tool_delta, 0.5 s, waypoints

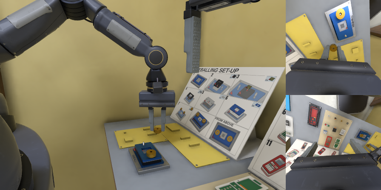R 113 0 191, 0 100 0, -67 0 75, 110. L 44 201 505, 1 100 0, -99 1 15, 25. Base. Camera 1078, 0 18 98, 100 2 0

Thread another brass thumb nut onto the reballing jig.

R500501500500500500500 L534537501499500383494 B500500500
